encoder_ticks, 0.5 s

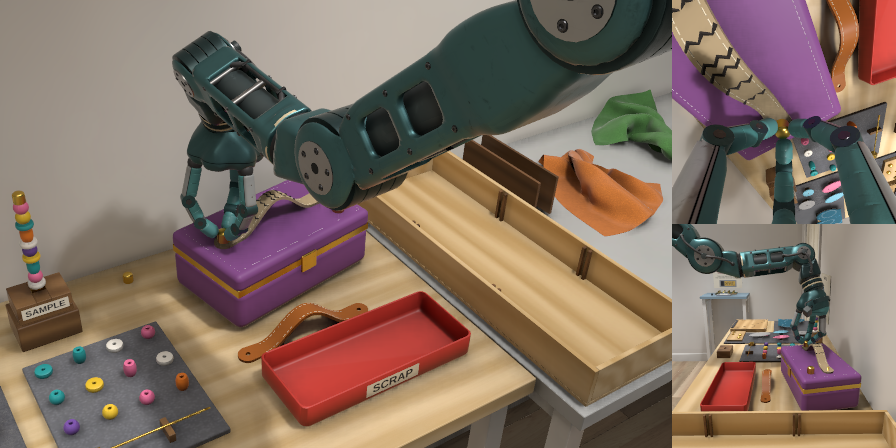R joints 13 40 57 -23 -79 -126, 590 -134 122, -8 18 -98, -41 89 19, 14, tips 0 -17 152, 13 7 151, -13 7 151. Torso joints 770. Base. Camera -95 508 754, 51 -66 -56, -78 -63 3
2191,2505,2693,1785,1146,613,14,0,-17,152,13,7,151,-13,7,151,770,0,0,2048

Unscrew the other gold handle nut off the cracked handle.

2187,2592,2516,1750,888,1303,24,0,-20,152,18,10,152,-18,11,152,770,0,0,2048
